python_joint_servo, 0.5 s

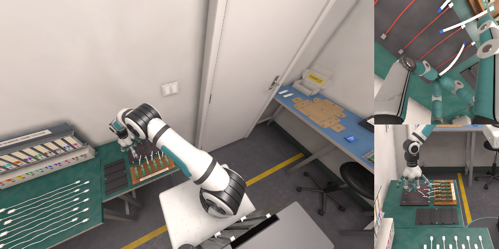R joints -31 63 72 0 45 -56, 617 341 878, 0 1 -100, 6 100 1, 9, tips 0 -12 134, 95 -31 143, 8 11 134, -7 11 134, -93 -31 143. Torso joints 790. Base. Camera 13 158 1731, 58 -26 -77, -40 -92 0
arm.servo_j([-0.547, 1.092, 1.250, 0.006, 0.791, -0.972])
arm.gripper.move(0.009)
arm.move_thumb(0.000, -0.012, 0.134)
arm.move_index(0.095, -0.031, 0.143)
arm.move_middle(0.008, 0.011, 0.134)
arm.move_ring(-0.007, 0.011, 0.134)
arm.move_little(-0.093, -0.031, 0.143)
torso.move(0.790)
base.move(0.000, 0.000, 0.000)

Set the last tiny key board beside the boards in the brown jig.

arm.servo_j([-0.586, 0.968, 1.429, 0.007, 0.745, -0.021])
arm.gripper.move(0.000)
arm.move_thumb(0.000, -0.007, 0.131)
arm.move_index(0.094, -0.031, 0.143)
arm.move_middle(0.005, 0.007, 0.131)
arm.move_ring(-0.004, 0.006, 0.130)
